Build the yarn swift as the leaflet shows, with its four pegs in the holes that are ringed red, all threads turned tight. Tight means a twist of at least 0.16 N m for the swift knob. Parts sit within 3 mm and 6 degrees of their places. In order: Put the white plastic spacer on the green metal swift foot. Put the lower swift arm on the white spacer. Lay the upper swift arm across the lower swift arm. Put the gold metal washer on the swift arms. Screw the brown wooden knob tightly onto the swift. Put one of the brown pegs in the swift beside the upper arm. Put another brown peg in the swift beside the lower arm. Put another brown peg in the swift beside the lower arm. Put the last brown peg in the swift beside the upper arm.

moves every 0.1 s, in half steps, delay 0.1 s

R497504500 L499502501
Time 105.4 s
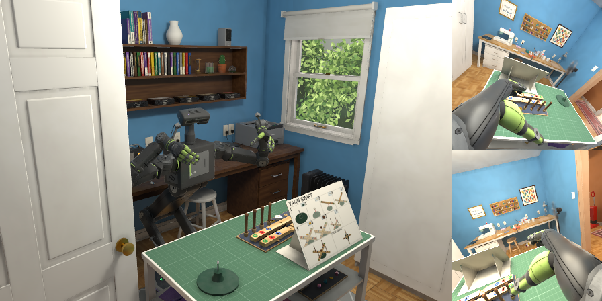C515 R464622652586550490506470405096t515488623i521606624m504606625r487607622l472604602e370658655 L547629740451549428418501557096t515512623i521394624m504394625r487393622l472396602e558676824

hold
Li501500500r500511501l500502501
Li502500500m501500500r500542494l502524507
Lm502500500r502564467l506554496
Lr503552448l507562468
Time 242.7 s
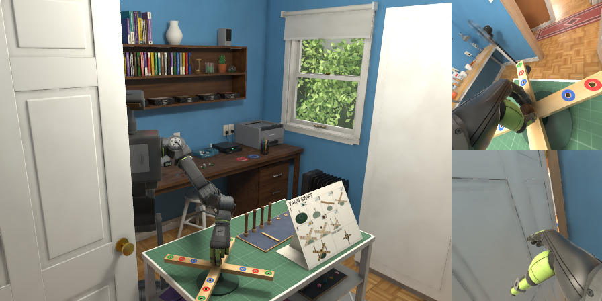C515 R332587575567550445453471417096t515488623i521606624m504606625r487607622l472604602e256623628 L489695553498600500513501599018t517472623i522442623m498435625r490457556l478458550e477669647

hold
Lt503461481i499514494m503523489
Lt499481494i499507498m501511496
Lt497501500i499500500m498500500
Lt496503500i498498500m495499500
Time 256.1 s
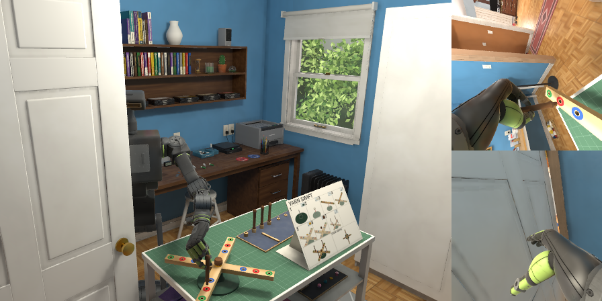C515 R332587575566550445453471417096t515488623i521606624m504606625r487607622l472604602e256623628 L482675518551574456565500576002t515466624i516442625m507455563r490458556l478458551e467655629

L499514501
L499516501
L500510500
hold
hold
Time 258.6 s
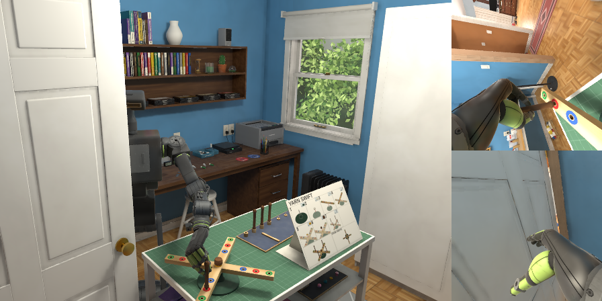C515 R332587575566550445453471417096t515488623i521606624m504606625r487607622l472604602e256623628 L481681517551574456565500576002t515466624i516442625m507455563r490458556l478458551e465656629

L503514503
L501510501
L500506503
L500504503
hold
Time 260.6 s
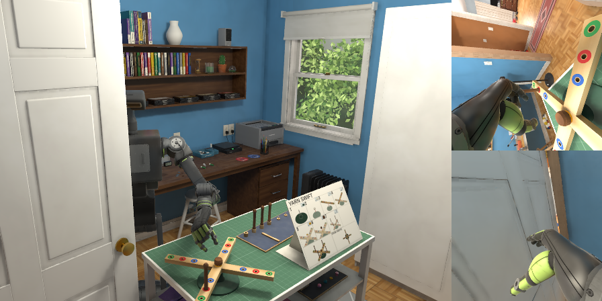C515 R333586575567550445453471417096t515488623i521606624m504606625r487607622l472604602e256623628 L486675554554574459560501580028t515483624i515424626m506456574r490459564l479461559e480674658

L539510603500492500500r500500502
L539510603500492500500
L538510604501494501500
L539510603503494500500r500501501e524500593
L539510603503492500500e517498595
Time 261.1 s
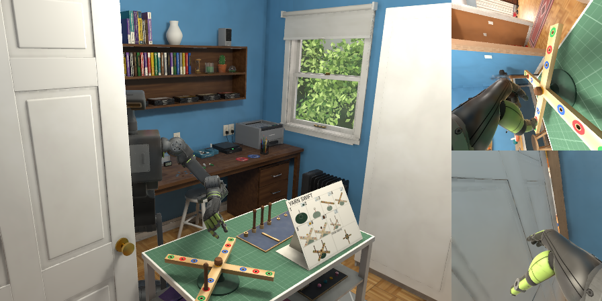C515 R333586575567550445453471417096t515488623i521606624m504606625r487607622l472604602e256623628 L496677581556574462555501584027t515483624i515424626m506456574r490459566l478461560e488677684

L539510603501492501500e511492600
L539508603501492501500e505490603
L539508603500492500500e494490600
L539510603500492500500e483492598
L538510604501494501500e471494592
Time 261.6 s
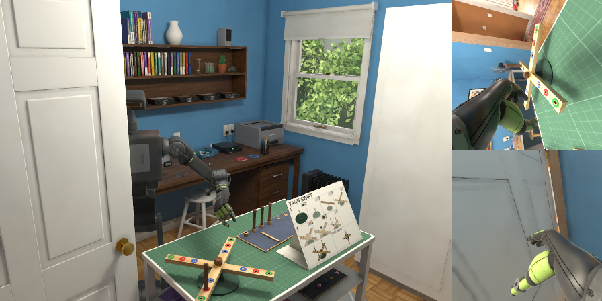C515 R333586575566550445453471417096t515488623i521606624m504606625r487607622l472604602e256623628 L505679606558574466550501587027t515483624i515424626m506456574r490460566l478461560e488676706

L538510601501494501500
L539510603501492499500
L539510603501492499500
L539510603500492500500
L539510603500492500500
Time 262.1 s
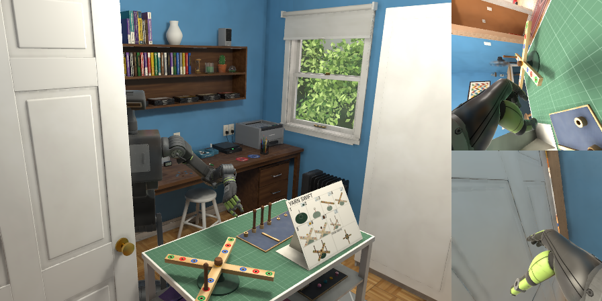C515 R333586575567550445453471417096t515488623i521606624m504606625r487607622l472604602e256623628 L515681636560574470544501590027t515483624i515424626m506456574r490460566l478461560e473675734

L539510600501492501500e450494551
L538510593503492500500
L533512580501494499500
L527516546
L520518514
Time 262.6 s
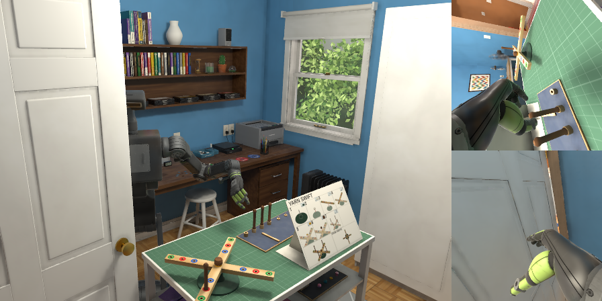C515 R333586576566550445453470417096t515488623i521606624m504606625r487607622l472604602e256623628 L524683658561574473540501592027t515483624i515424626m506456574r490460566l478461560e462674743

L511514497
hold
hold
L500502500
hold
hold
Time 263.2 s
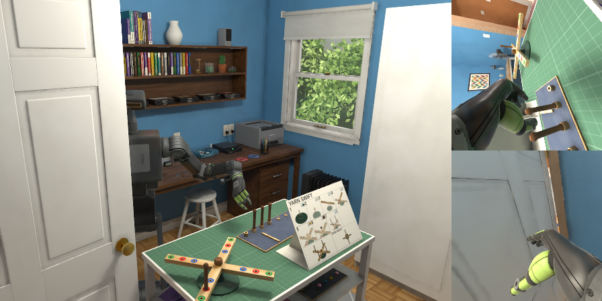C515 R333586576566550445453470417096t515488623i521606624m504606625r487607622l472604602e256623628 L525685658561574473539500592027t515483624i515424626m506456574r490460566l478461560e462674744

hold
hold
L500504497
hold
L500502497
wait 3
L515520484t500495500i500506500
L529538470
L534544469t500499500i500501500
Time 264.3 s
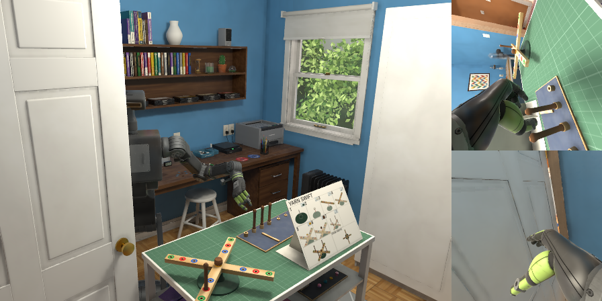C515 R332586576566550445453470417096t515488623i521606624m504606625r487607622l472604602e256623628 L527687655561574474539500592024t515480624i515426626m506456574r490460566l478461560e464675741

L529540476500498500500t500489498i501511498m500500499r500500499l501500499
L522532486t500500499i500502500m500500501r500499500l501500500
L517522491t501491498i501511498m500500499r500499499l500500499
L508514497t500503501i500496501m500500501r500500501l500500501
hold
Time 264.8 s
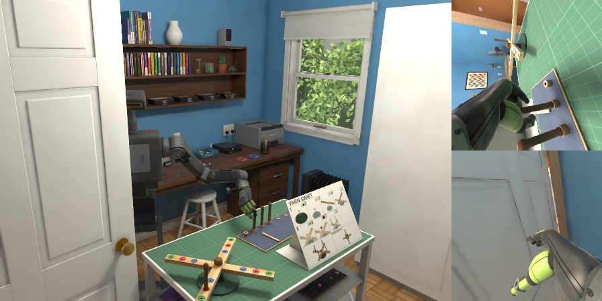C515 R333586575566550445453470417096t515488623i521606624m504606625r487607622l472604602e256623628 L534696651561575474539500592012t515473623i516435625m507456574r490459566l479461559e467677737

Li499494501
hold
Lt500501500
hold
Lt500495500i500505500
hold
Li500506500
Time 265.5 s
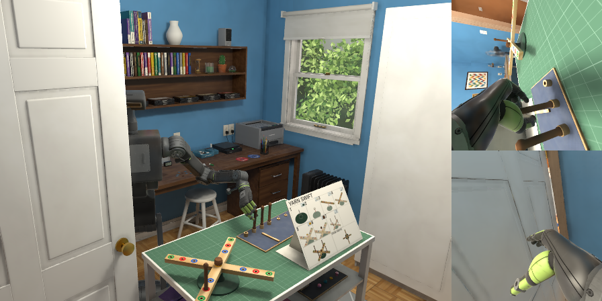C515 R333586575566550445453470417096t515488623i521606624m504606625r487607622l472604602e256623628 L534696651561575474539500592017t515476624i515430626m507456574r490460567l479461560e467677737

Lt500496500i500506500
Lt500496500i501506500
Lt500496500i501506500
Lt500496500i501506500
Lt500496500i501506500
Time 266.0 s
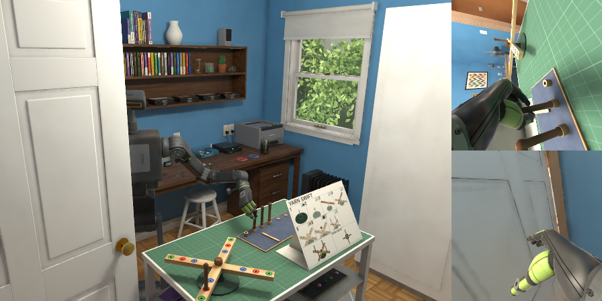C515 R333586575566550445453470417096t515488623i521606624m504606625r487607622l472604602e256623628 L534696651561575474539500592005t515468624i516440626m507456574r490460567l479461560e467677737

Lt500499499i500502499
Lt501495498i501506497m500500499r500500499l500500499
Lt501490497i501509496m500500497r500500497l501500497
Lt501488496i502511496
L500498500t501488497m500500497r500500497
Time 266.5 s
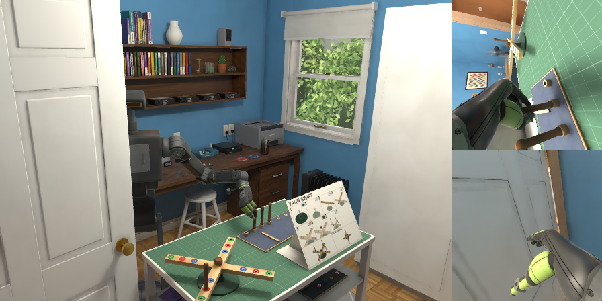C515 R333586575566550445453470417096t515488623i521606624m504606625r487607622l472604602e256623628 L534696651561575474539500592003t515468624i516443625m507456573r490460565l479461559e467677737

L500480500m500500497r500500497l501500497
L500460494m500500497r500500497
L498454473m500500497r500500497
L498460448m500500497r500500497l500500498
L496472421500502500500
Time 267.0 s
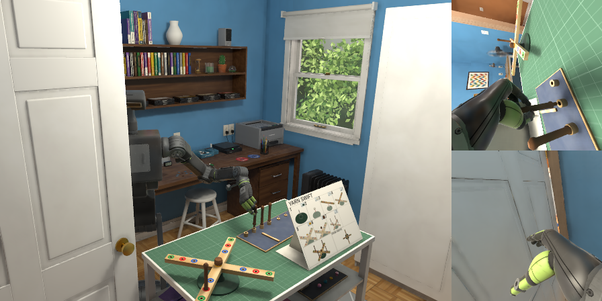C515 R333586576566550445453470417096t515488623i521606624m504606625r487607622l472604602e256623628 L534689649561574474539500592002t515467624i517443625m507456569r490460561l480461555e471675737

L493482404m500500497r500499497l500500498
L493488398500502500500
L495490397m500500497l500499499e559486429
L492490397e554486422
L492488397500502500500m500499498r499499499l500499499e550482420
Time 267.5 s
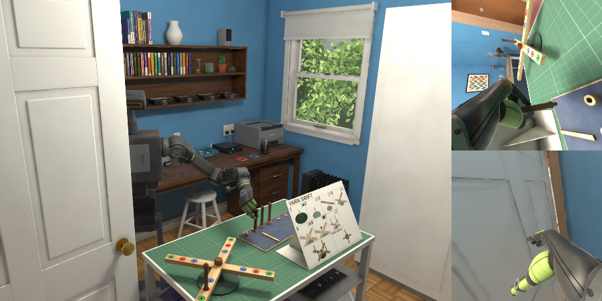C515 R333586575566550445453470417096t515488623i521606624m504606625r487607622l472604602e256623628 L533683621561575474540500592002t515467624i517443625m507456564r490459557l479460552e489671717

L492488397
L492488397
L493490398t502490497r500498499l500499499
L492488397497502500500e512494399
L492488397e500500394
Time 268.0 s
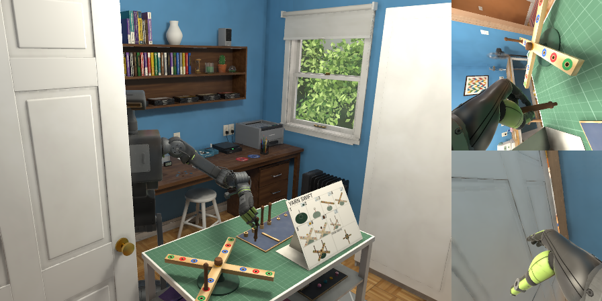C515 R333586575566550445453471417096t515488623i521606624m504606625r487607622l472604602e256623628 L531679593561575474540499592003t515467624i517443625m507455563r490458556l478459551e497667693

L489488397e492496391
L489488397500504500500e486490391
L489486397
L489488397
L489488397497502500500
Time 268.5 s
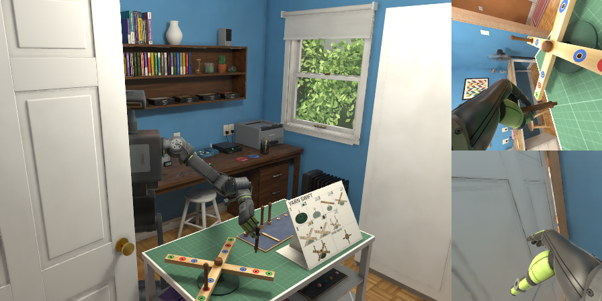C515 R333587575566550445453471417096t515488623i521606624m504606625r487607622l472604602e256623628 L529676568560575473542499591003t516467624i517443625m507455563r490457556l478459551e494665670

L489490403
L489492414
L491504446499504499500
L494516480
L497516497
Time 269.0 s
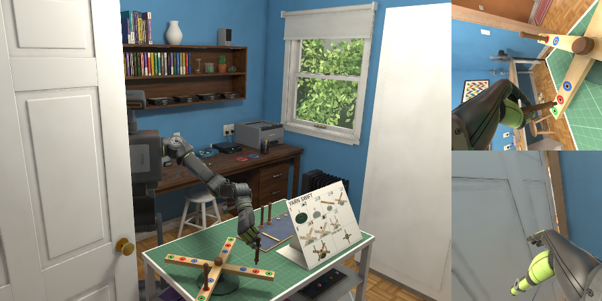C515 R333587575566550445453471417096t515488623i521606624m504606625r487607622l472604602e256623629 L528674545560575472543500590003t516467624i517443625m507455563r490457556l478459551e487657648

hold
hold
hold
hold
hold
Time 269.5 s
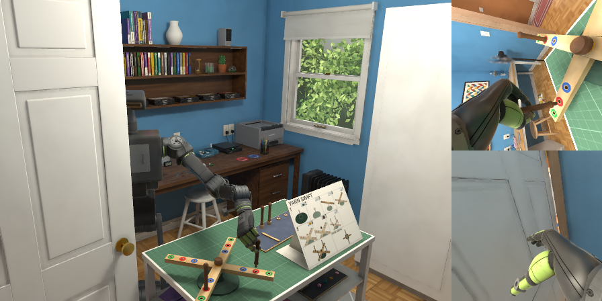C515 R333586575566550445453471417096t515488623i521606624m504606625r487607622l472604602e256623629 L527675544560575471543500590003t516467624i517443625m507455563r490457556l478459551e487657648

L499500504
hold
hold
L500500503
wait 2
L500508500
